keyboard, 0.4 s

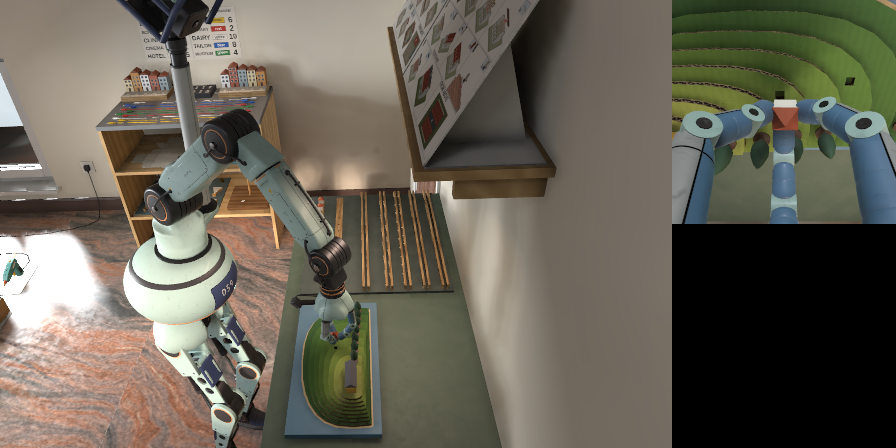R -54 973 907, 0 100 1, 52 -1 85, 13, tips 0 -16 147, 15 9 147, -9 5 146. Base. Camera 1909, -3 57 82, 100 6 0

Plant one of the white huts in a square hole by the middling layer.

> d1 f1 s2 x13 thumb 0 -2 1 index 2 1 1 middle -2 2 2
